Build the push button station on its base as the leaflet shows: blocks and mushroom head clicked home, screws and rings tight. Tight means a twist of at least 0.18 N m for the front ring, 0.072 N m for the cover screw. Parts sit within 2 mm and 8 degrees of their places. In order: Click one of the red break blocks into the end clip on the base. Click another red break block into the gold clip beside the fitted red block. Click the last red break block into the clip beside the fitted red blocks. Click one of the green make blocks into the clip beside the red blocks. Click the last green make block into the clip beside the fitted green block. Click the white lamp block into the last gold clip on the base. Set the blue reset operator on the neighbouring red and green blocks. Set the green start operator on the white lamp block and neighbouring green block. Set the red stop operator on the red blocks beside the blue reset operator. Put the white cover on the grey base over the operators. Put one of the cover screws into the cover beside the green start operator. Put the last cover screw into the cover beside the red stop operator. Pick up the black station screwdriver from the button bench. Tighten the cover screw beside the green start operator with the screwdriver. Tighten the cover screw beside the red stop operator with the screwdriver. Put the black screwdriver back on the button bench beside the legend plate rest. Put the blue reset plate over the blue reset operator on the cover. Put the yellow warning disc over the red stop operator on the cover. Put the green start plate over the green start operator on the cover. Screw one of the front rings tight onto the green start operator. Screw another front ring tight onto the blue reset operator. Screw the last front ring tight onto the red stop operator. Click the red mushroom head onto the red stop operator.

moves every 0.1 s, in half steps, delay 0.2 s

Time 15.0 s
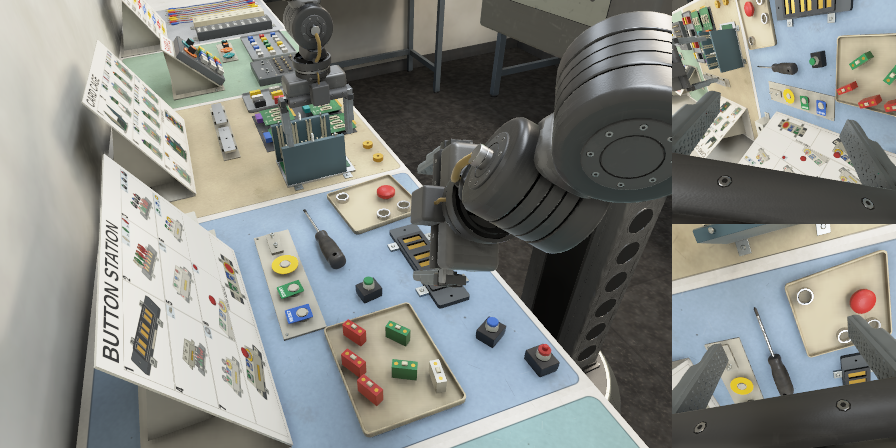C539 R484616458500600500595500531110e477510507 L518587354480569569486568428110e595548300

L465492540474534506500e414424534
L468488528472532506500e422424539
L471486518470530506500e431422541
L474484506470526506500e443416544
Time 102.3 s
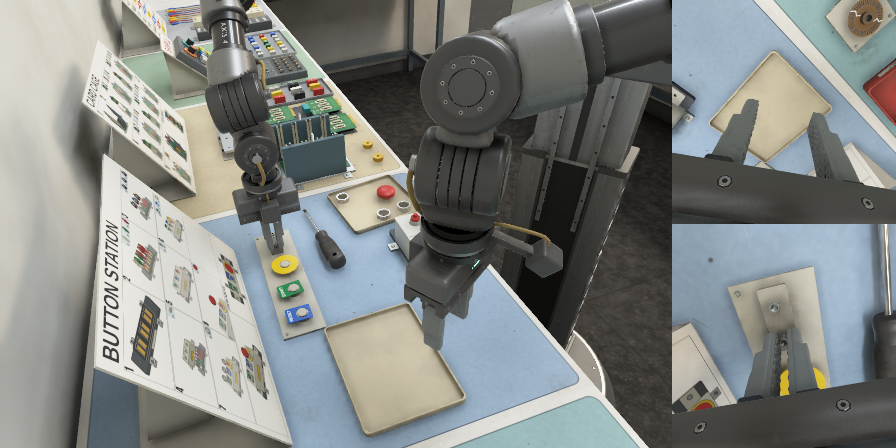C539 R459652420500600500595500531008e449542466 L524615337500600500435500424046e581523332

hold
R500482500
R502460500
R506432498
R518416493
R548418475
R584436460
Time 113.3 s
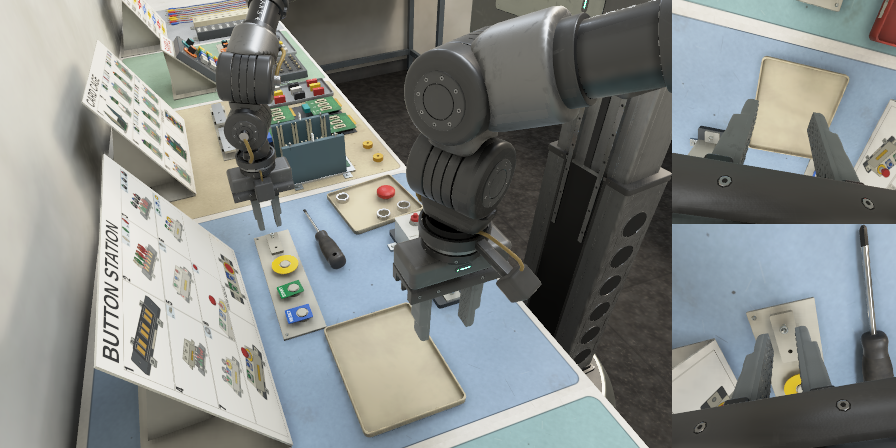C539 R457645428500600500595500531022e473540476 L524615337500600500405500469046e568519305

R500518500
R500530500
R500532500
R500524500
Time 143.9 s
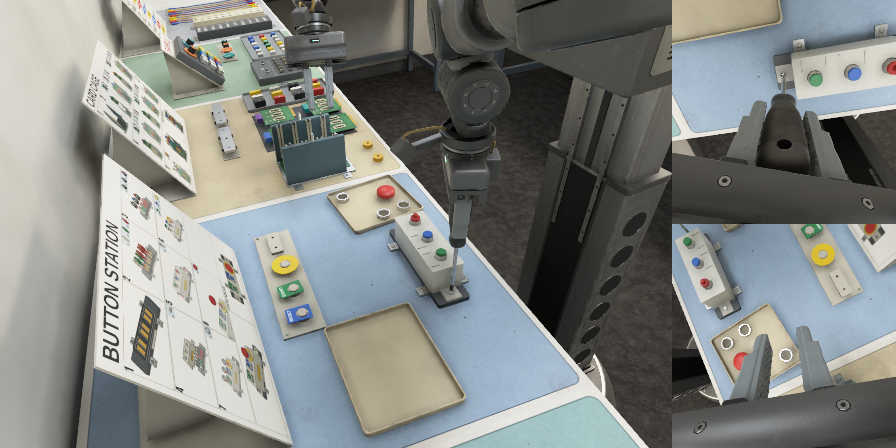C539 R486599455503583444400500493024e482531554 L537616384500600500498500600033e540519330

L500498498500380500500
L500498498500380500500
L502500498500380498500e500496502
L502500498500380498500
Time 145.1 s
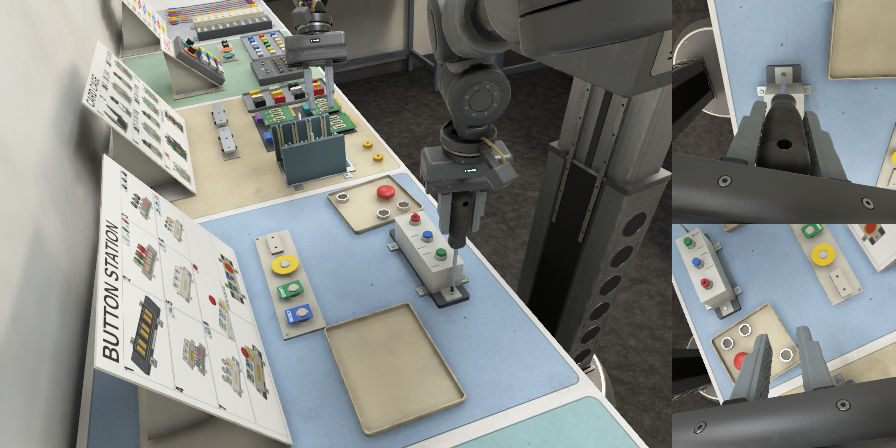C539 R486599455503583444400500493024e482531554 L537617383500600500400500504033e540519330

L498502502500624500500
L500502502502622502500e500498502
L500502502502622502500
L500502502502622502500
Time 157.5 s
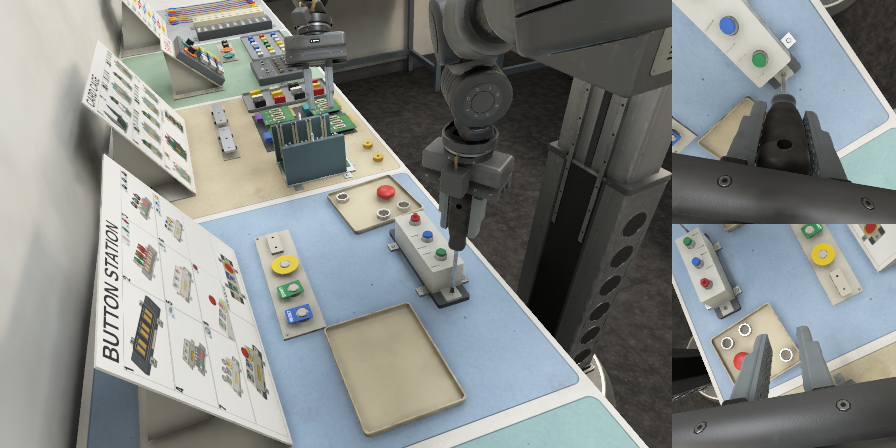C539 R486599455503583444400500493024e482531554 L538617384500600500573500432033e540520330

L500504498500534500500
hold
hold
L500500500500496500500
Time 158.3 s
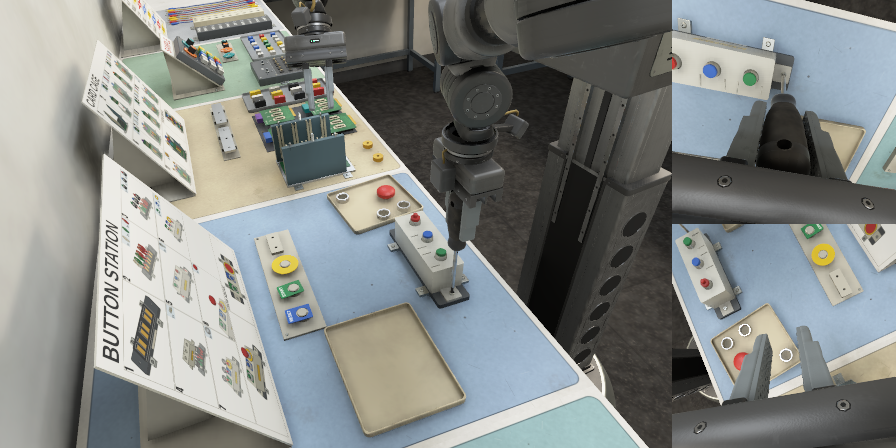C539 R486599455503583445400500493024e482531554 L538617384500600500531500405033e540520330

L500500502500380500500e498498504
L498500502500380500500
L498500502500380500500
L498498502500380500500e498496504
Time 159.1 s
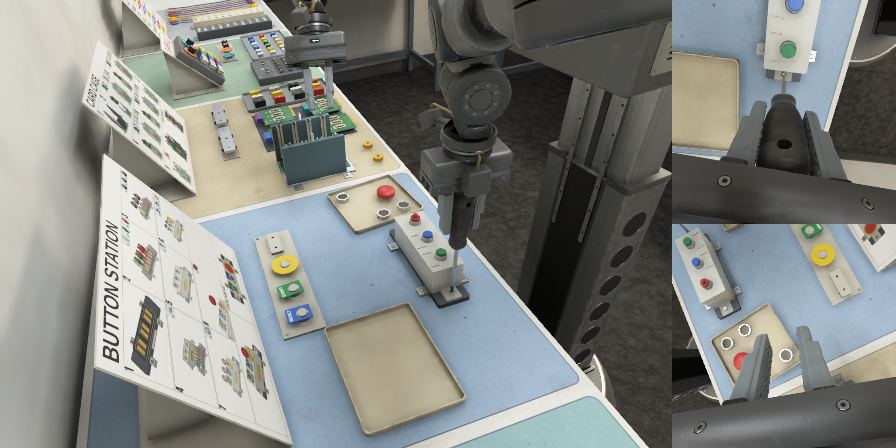C539 R486599455503583445400500493024e482531554 L537617384500600500595500532033e540518331

L498500500500380500500
L498498498500380500500
L498498498500380500500
L500500498500380500500e500500502
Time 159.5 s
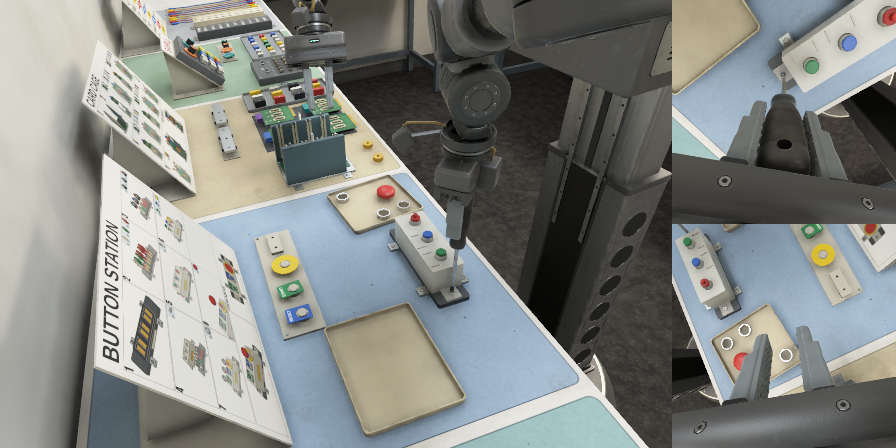C539 R486599455503583445400500493024e482531554 L537617384500600500539500592033e540518331

L500500498500380500500
L500500498500380500500
L500500498500380500500e500496502
L500500498500378500500
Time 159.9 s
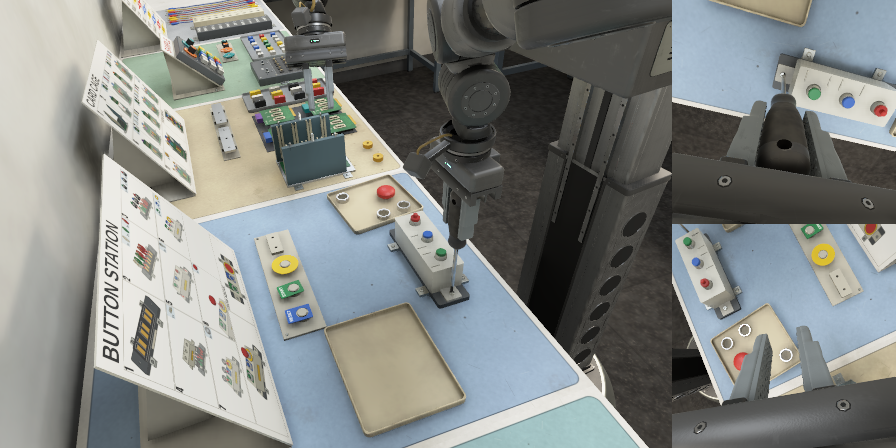C539 R486599455503583445400500493024e482531554 L537617384500600500456500590033e540518331

L500498498500380500500
L502500498500380500500
L502500498500388500500e500498502
L502504500500426500500
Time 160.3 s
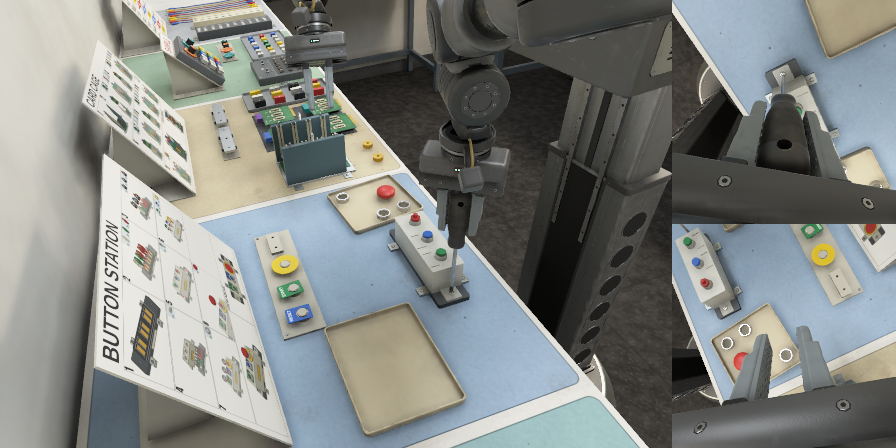C539 R486599455503583444400500493024e482531554 L537617383500600500404500526033e540518331

L500506500500480500500
L500508500500542500500
L498504500500592502500
L498504500500616502500e498502502
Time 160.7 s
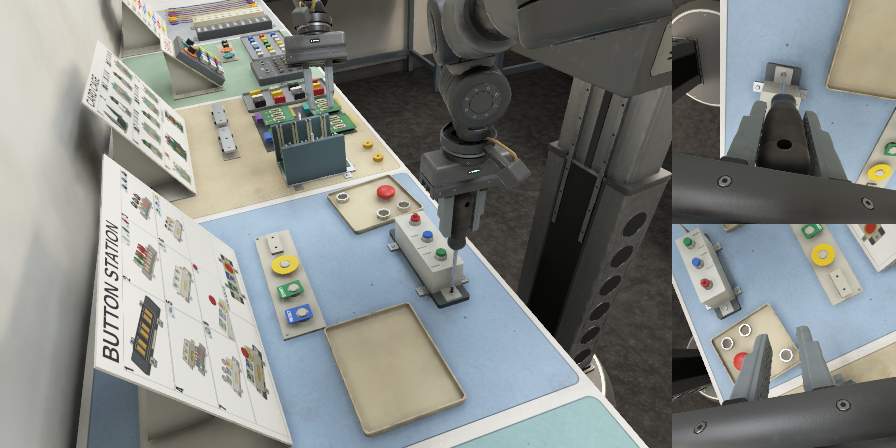C539 R486599455503583444400500493024e482531554 L537617383500600500403500475033e540518331

L498504502500622502500
L498504502500624500500
L498504502500624500500e498506500
L498504502502624500500
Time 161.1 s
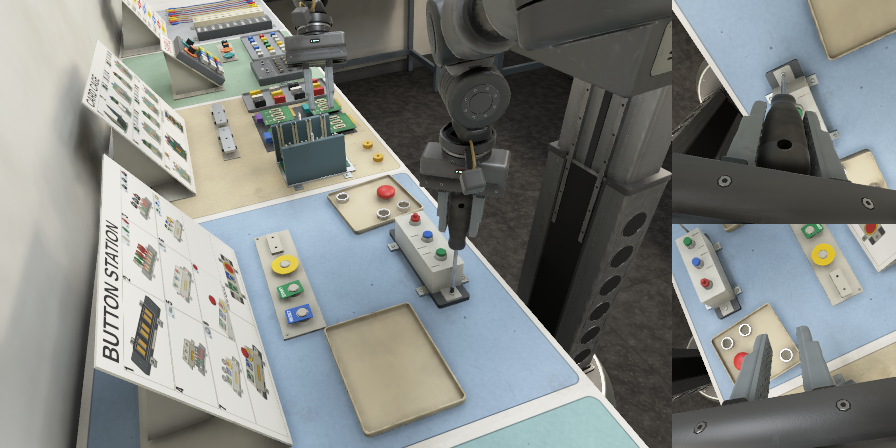C539 R486599455503583444400500493024e482531554 L537618383500600500406500535033e540518331

L500504502502622502500e500500500
L502504502502622502500
L502504502502624502500
L500504502500624500500
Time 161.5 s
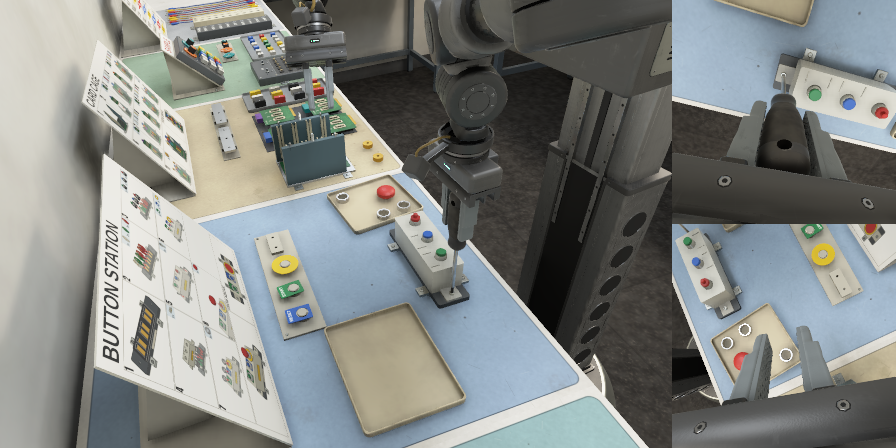C539 R486599455503583444400500493024e482531554 L537618384501600500475501597033e540519331

L500504502500624500500e498502502
L502504502500624500500
L502504500502622500500
L502504500502622500500e502504496
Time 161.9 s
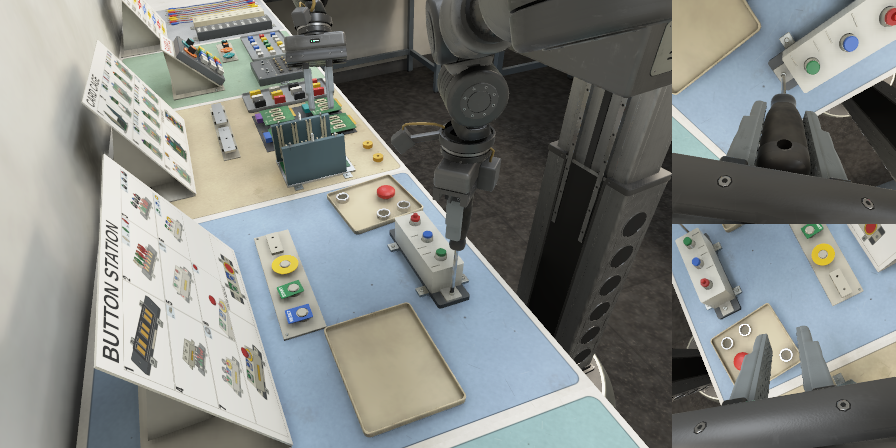C539 R486599455503583444400500494024e482531554 L537618384500600499557500582033e539519332

L502504498502622500500
L504504498500624500500
L502504498500626500500e502506496
L502504498500624500500
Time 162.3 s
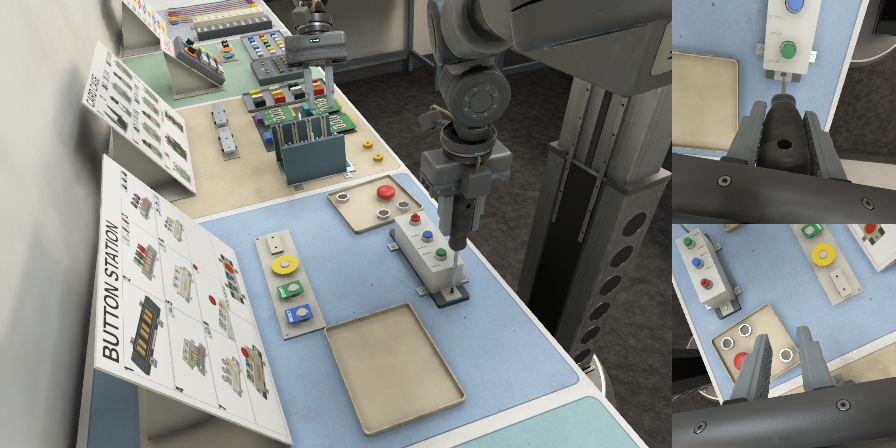C539 R486598455503583444400500493024e482531554 L537618384500600500599500511033e540519331

L502504498500622500500e500500500
L502504498500624500500
L500504498500616500500
L500504498500576500500
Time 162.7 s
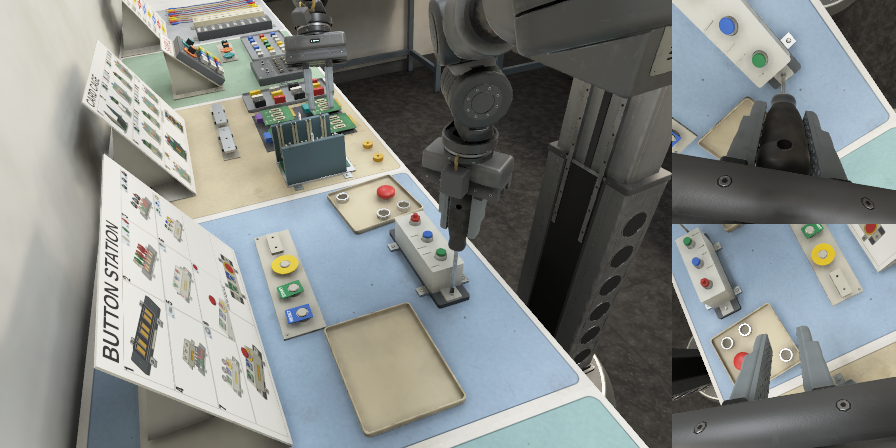C539 R486599455503583444400500493024e482531554 L538618384500600500573500432033e540519331

hold
hold
hold
L500500500500498500500
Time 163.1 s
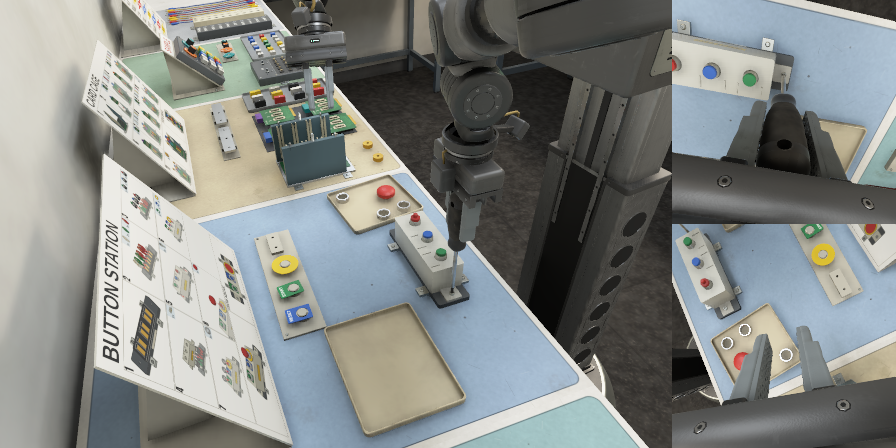C539 R486599455503583444400500493024e482531554 L538618384500600500527500404033e540520330

L500496500500486500500
L500494500500446500500e500490502
L502496502500406500500
L502498502500386500500
L500500502500382500500e498494504
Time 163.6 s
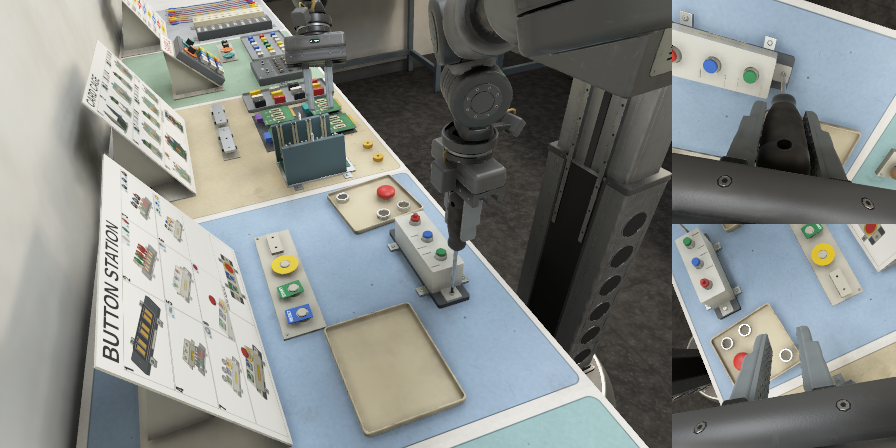C539 R486599455503583445400500493024e482531554 L538617383500600500542500409033e540519330

L498500502500380500500
L498500502500380500500
L498498502500380500500
L498498500500380500500
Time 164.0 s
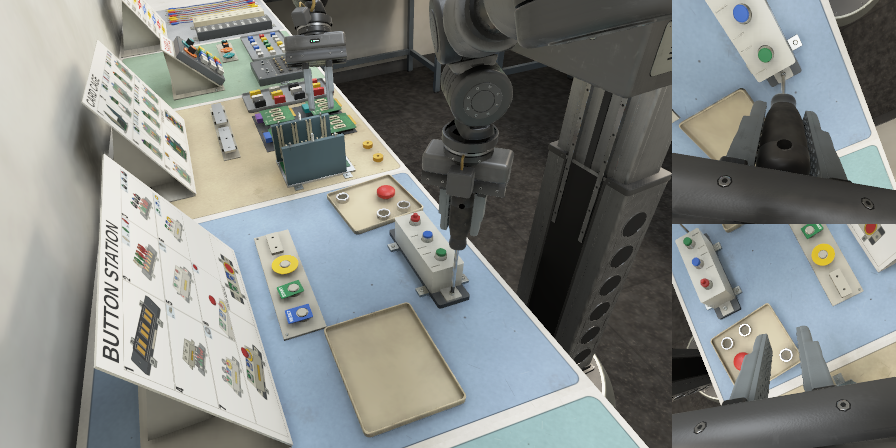C539 R486599455503583445400500493024e482531554 L538617384500600500595500469033e540518331

L500500500500380500500e498496504
L500500500500380500500
L498498500500380500500
L498500500500378500500
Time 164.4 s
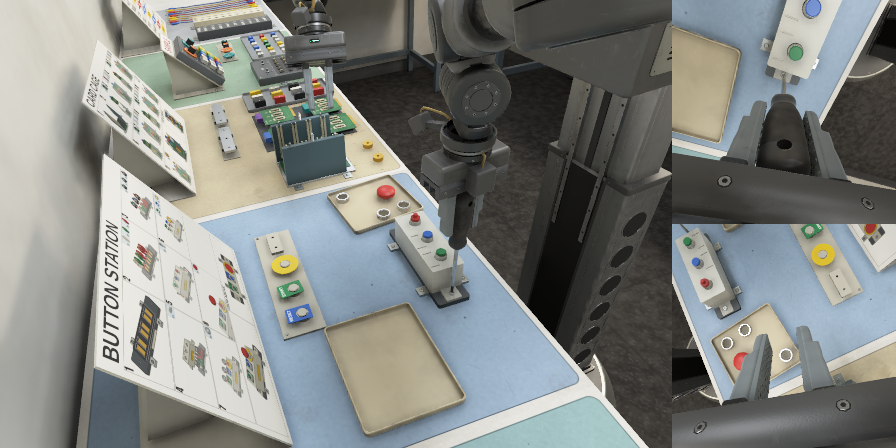C539 R486599455503583445400500493024e482531554 L537617384500600500586500551033e540518331

L498500498500380500500e500496502
L498500498500380500500
L500498498500380500500
L500500498500380500500
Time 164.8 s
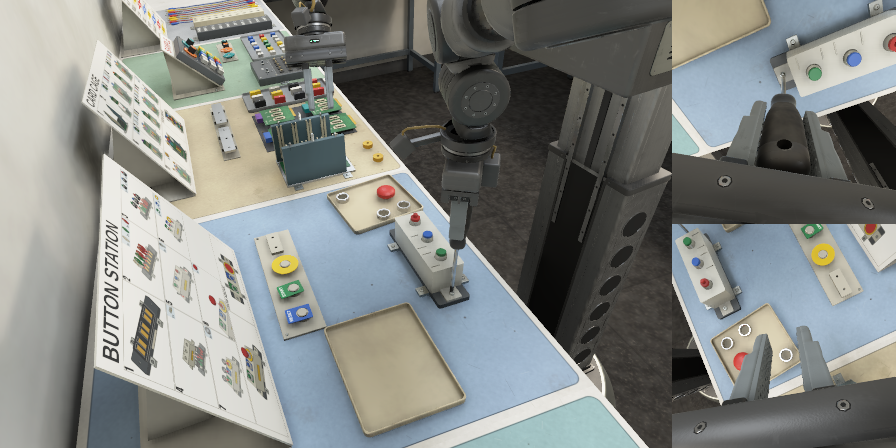C539 R486599455503583444400500493024e482531554 L537617384500600500528500596033e540518331

L500500498500380500500e500496500
L500500498500380500500
L500498498500380500500
L502500498500380500500e502498498
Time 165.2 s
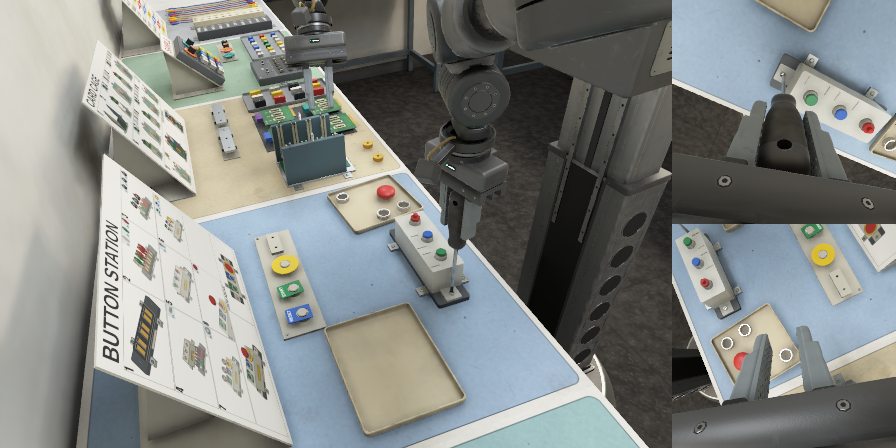C539 R486599455503583444400500493024e482531554 L537617384500600500438500579033e540518331

L502500498500380500500
L502500498500388500500
L502504500500426500500
L500508500500478500500
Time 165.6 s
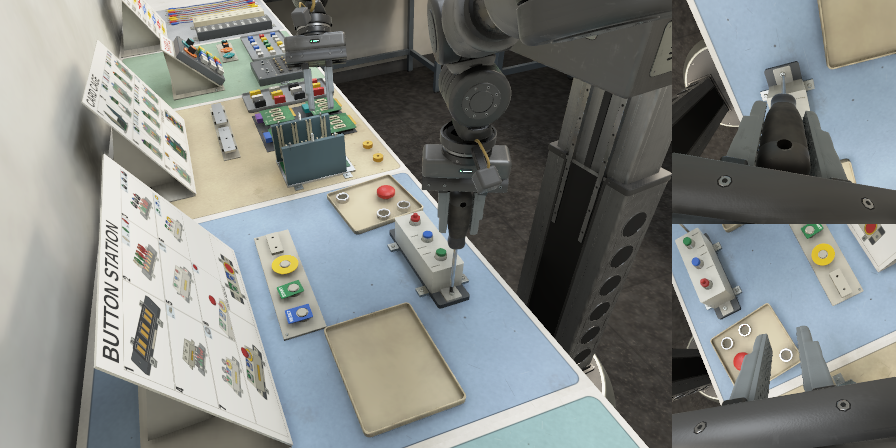C539 R486599455503583445400500493024e482531554 L537617383500600500400500506033e540518331

L498506500500542500500
L498504500500592500500e498500502
L498504500500616502500
L498504502500624502500
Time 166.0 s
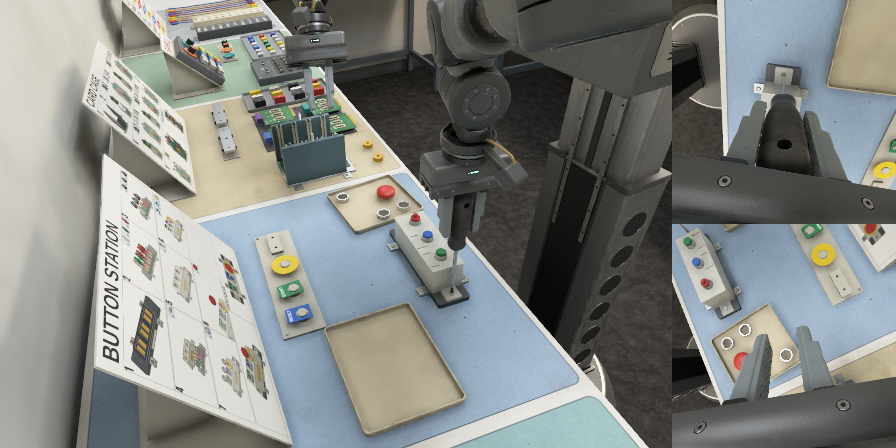C539 R486599455503583444400500493024e482531554 L537618383501600500401501486033e540519330

L498504502500622502500e498504500
L498504502500624500500
L498504502502624500500e500500500
L500504502502624502500
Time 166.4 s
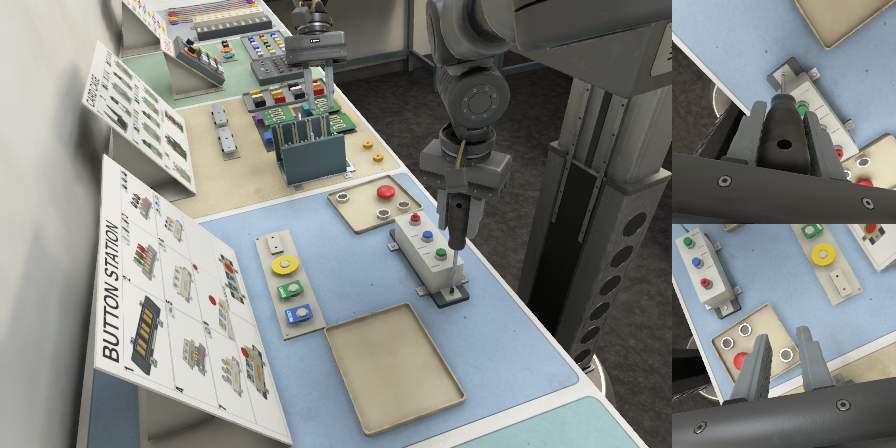C539 R486599455503583444400500493024e482531554 L537618384500600500422501562033e540519331

L500504502502624502500
L502504502502624502500e500500500
L500504502500624500500
L502504502500622500500
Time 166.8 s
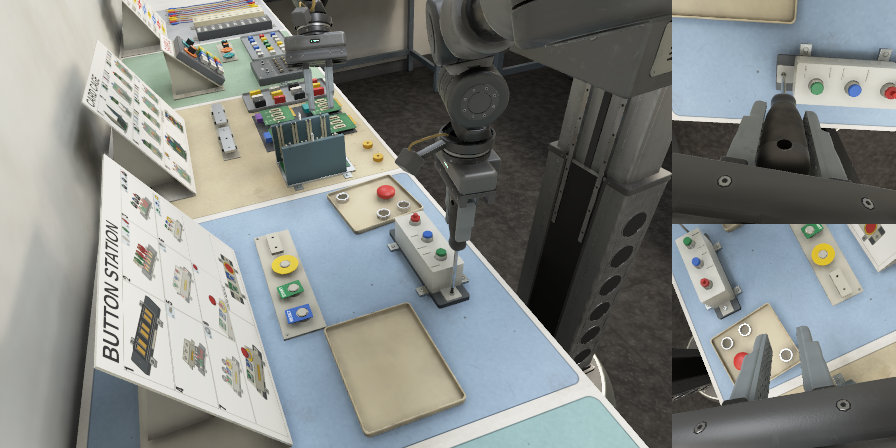C539 R486599455503583444400500493024e482531554 L537618384500600500496500600033e540519331

L502504502500624500500
L502504500502624500500
L502504498502624500500e504504494
L502504498502624500500
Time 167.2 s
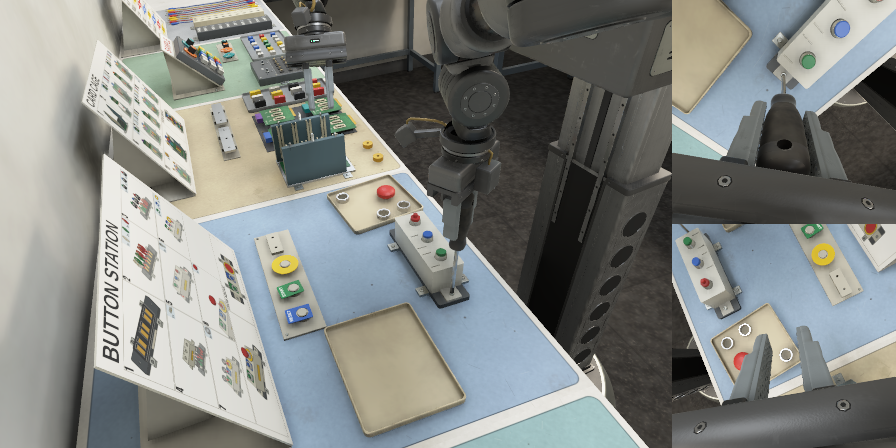C539 R486599455503583444400500493024e482531554 L537618384500600499573501568033e539518332

L502504498500622500500
L502504498500624500500e500500500
L502504498500624500500
L502504498500622500500
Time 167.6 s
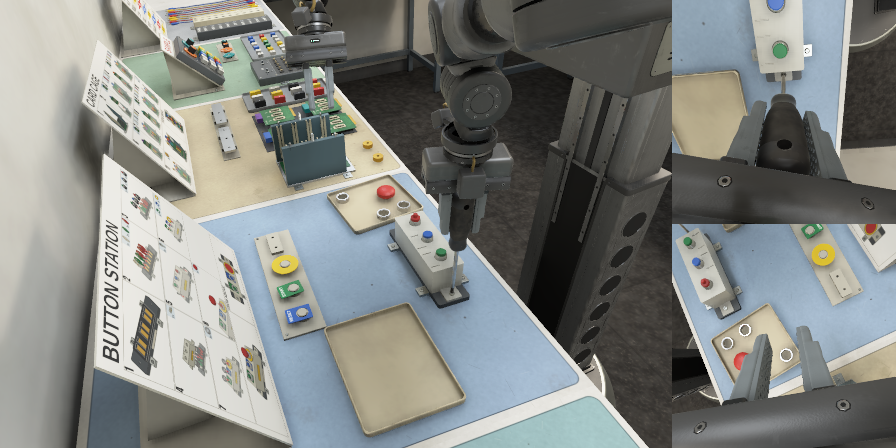C539 R486599455503583444400500493024e482531554 L538618384500600500599500490033e540519331

L500504498500624500500
L500504496500616500500
L500504498500576500500
L500504498500532500500
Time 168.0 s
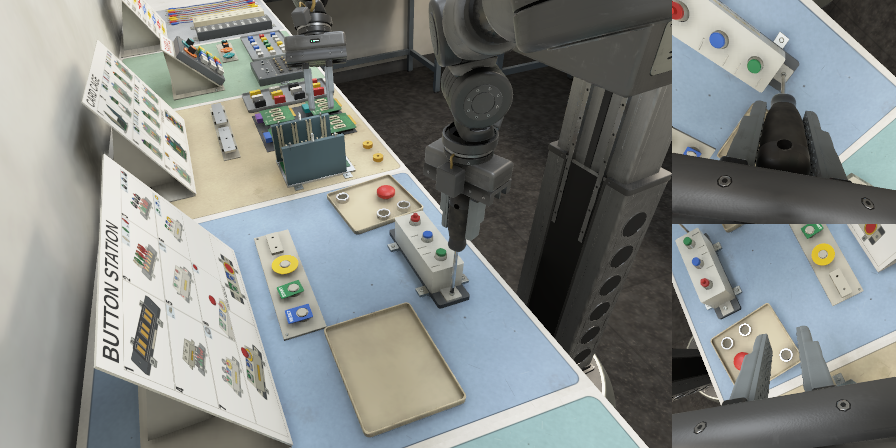C539 R486599455503583444400500493024e482531554 L538618384500600500557500418033e540519331

Le498496504
hold
hold
hold
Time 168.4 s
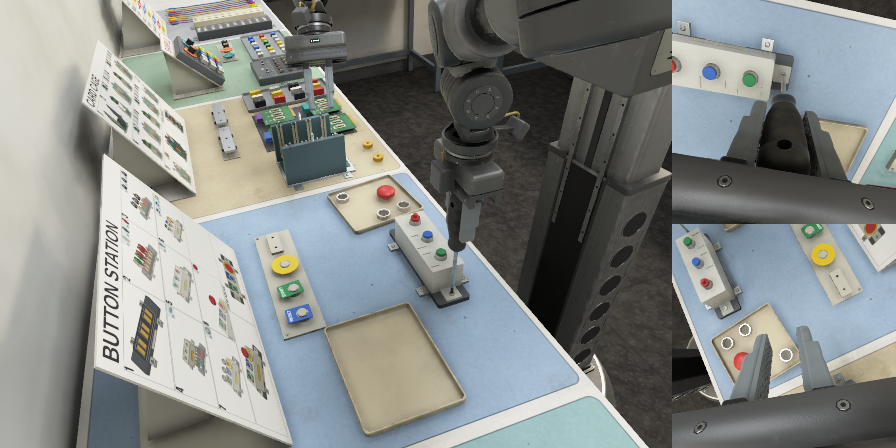C539 R486599455503583444400500493024e482531554 L538618384500600500527500404033e540519330

L500500500500496500500
L500496500500484500500
L500494500500446500500
L502496502500408500500
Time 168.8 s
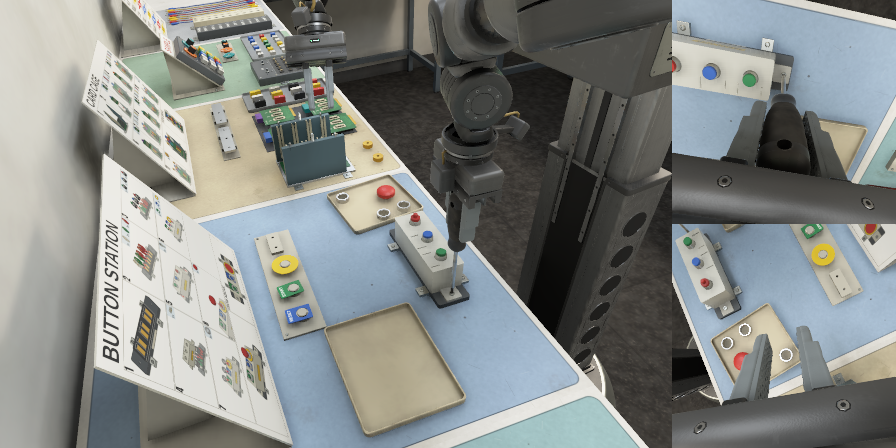C539 R486599455503583444400500493024e482531554 L538618384500600500528500404033e540519331

L502498502500386500500e498494504
L500500502500382500500
L498500502500380500500
L500500502500380500500
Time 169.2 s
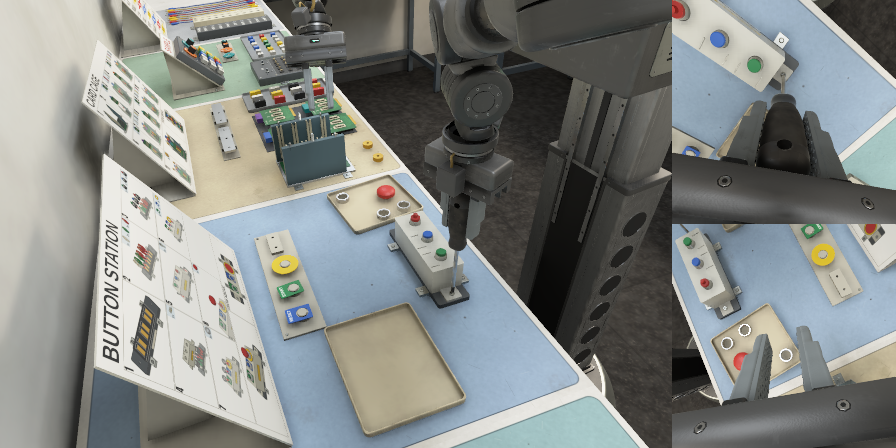C539 R486599455503583444400500493024e482531554 L538617384500600500574500433033e540518331

L498498500500380500500e498494506
L498498500500380500500
L498500502500380500500
L500500502500380500500
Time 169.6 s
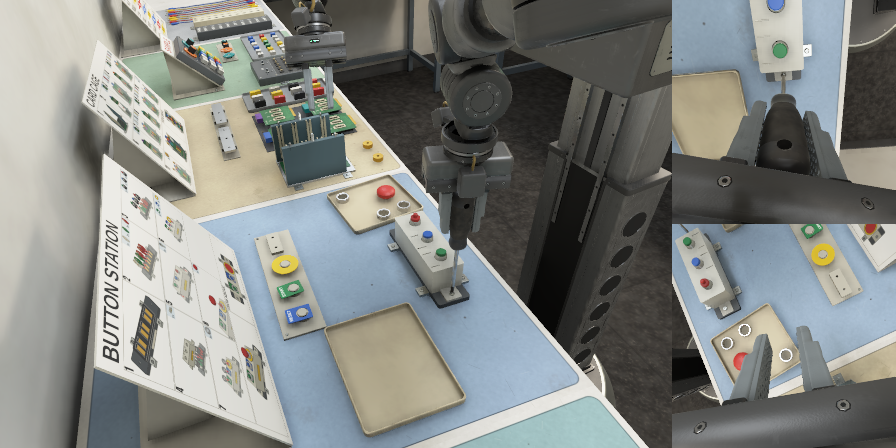C539 R486599455503583445400500493024e482531554 L537617384500600500599500511033e540518331

L498500500500378500500
L498500498500380500500e500496502
L498500498500380500500
L500498498500380500500
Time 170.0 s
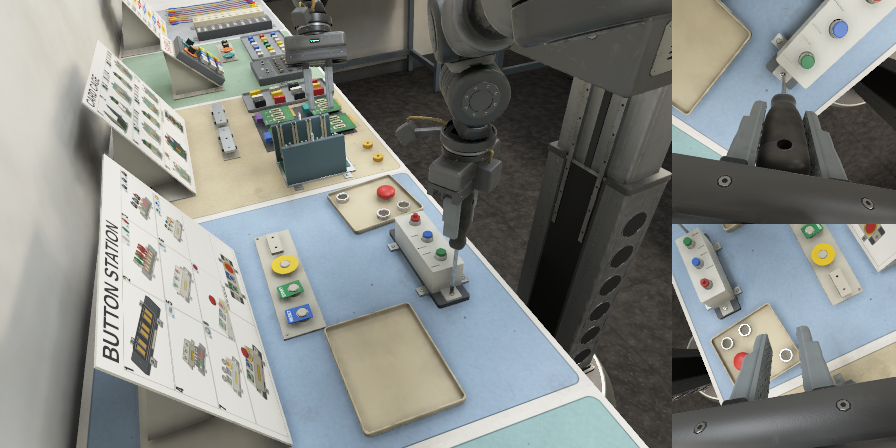C539 R486599455503583444400500493024e482531554 L537617384500600500557500582033e540518331

L500498498500380500500e500498502
L500500498500380500500
L500500498500380500500
L500500498500380500500e500500502
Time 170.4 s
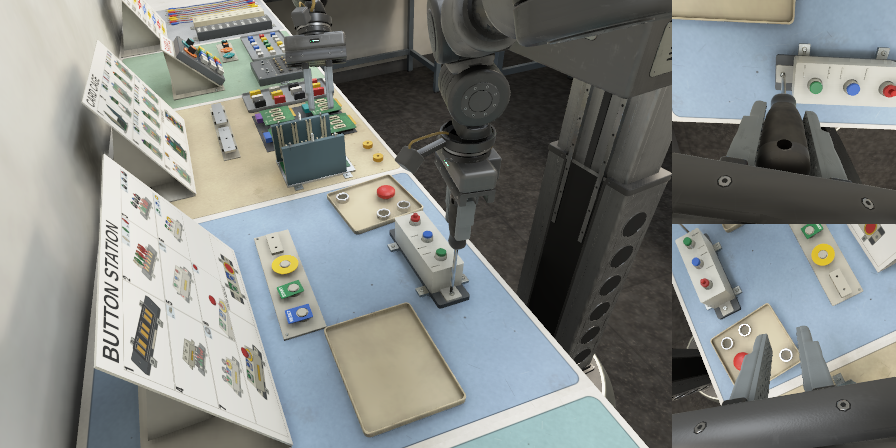C539 R486599455503583444400500493024e482531554 L537617384500600500476500597033e540518331

L500500498500380500500
L502500498500378500500
L502500498500380500500e502498498
L502500498500388500500
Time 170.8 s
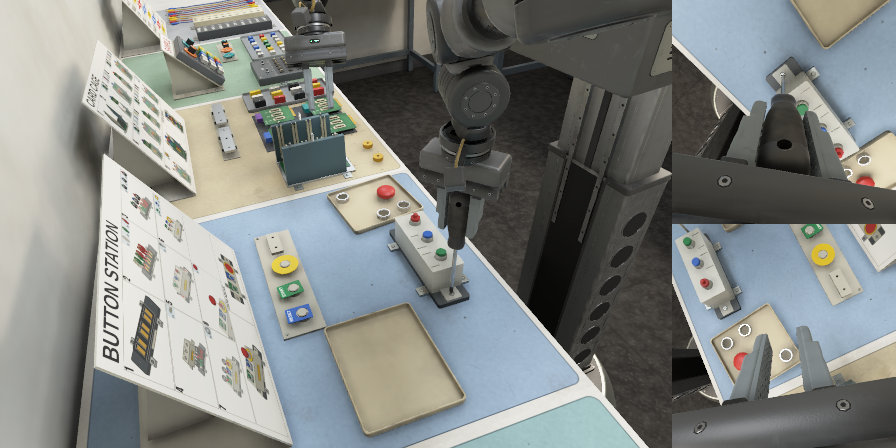C539 R486599455503583445400500493024e482531554 L537617383500600500411500546033e540518331

L500504500500428500500
L500508500500472500500
hold
hold
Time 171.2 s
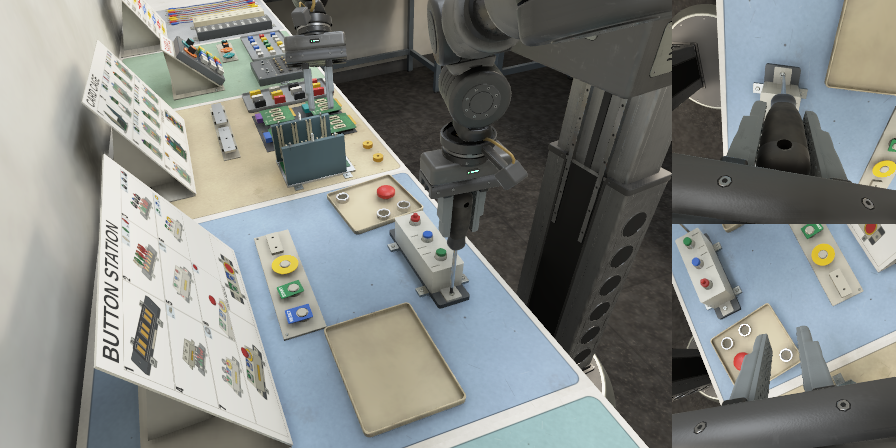C539 R486599455503583445400500493024e482531554 L537617383500600500403500476033e540518331

L500504500500500502500
hold
hold
L498504500500544500500
